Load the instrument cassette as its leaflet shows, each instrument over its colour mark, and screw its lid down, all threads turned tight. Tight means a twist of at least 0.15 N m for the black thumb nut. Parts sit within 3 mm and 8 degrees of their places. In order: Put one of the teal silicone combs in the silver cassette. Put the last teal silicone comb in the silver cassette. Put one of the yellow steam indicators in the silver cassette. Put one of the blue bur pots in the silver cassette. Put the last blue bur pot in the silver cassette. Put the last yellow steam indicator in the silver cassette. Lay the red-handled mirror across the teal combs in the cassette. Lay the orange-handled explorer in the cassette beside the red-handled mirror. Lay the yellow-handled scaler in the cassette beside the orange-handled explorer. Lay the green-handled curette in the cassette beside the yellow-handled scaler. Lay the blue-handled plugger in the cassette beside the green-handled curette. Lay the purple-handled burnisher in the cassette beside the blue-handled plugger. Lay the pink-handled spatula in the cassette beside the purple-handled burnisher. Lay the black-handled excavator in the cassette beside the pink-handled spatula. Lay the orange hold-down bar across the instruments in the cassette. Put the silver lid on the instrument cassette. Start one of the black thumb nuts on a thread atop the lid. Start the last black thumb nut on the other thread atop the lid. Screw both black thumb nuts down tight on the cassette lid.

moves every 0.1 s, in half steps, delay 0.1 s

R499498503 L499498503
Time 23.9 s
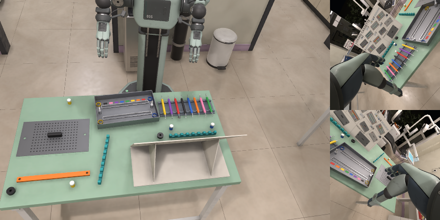C550 R460692493499600500500500400081t513490603i518589604m503589605r489590602e454617585 L561706513499600500500500600081t513510603i518411604m503411605r489410602e597621585

R499494503 L499494503
R499482503e501484497 L501482502e501484497
R501466502e500466496 L501468502e500466496
R501454502e501456497 L499454503e499456498
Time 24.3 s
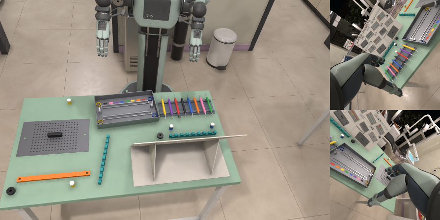C550 R460688493499600500500500400081t513490603i518589604m503589605r489590602e454613585 L561702512499600500500500600081t513510603i518411604m503411605r489410602e597617586

R499446503e500458500 L499446503e500456504
R499448503e500458500 L499448503e499458503
R499454503e501458497 L499454503e500458500
R499460503e500460496 L501458502e500458496
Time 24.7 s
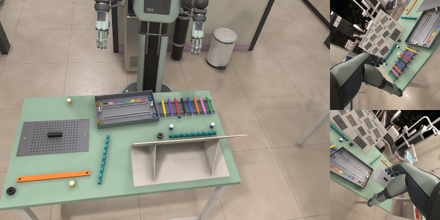C550 R460678493499600500500500400081t513490603i518589604m503589605r489590602e454606585 L561693513499600500500500600081t513510603i518411604m503411605r489410602e597610587

R501460502e500458496 L501458502e500458496
R501458502e500458496 L499458503e500458496
R499456503e501458497 L499458503e498458496
R500462504e500460496 L499464503e499460494
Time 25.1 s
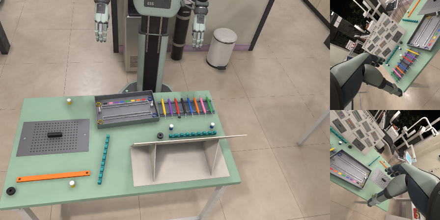C550 R460670493499600500500500400081t513490603i518589604m503589605r489590602e454597585 L561684513499600500500500600081t513510603i518411604m503411605r489410602e597601586

R500476504e500466491 L499476503e499466489
hold
L501498502
hold
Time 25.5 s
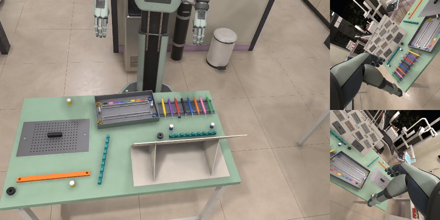C550 R460666493499600500500500400081t513490603i518589604m503589605r489590602e454590584 L561680513499600500500500600081t513510603i518411604m503411605r489410602e597594585

hold
hold
hold
Rr500496501
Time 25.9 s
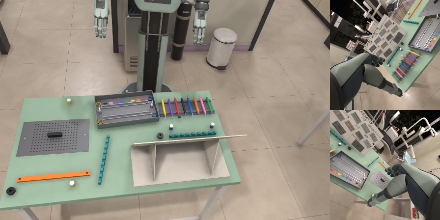C550 R460666493499600500500500400081t513490603i518589604m503589605r489590602e454590585 L561680513499600500500500600081t513510603i518411604m503411605r489410602e597595585

Ri501500500m501500500r500476499
Ri502500500r501449481
Rm502500500r502450459
Rr503470459
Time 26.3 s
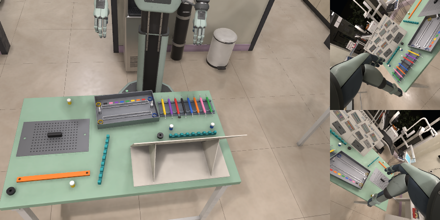C550 R460666493499600500500500400081t513490603i519589604m504589605r490542586e454590585 L561680512499600500500500600081t513510603i518411604m503411605r489410602e597595585

Rr502492471
hold
Rr500500495
B501499501
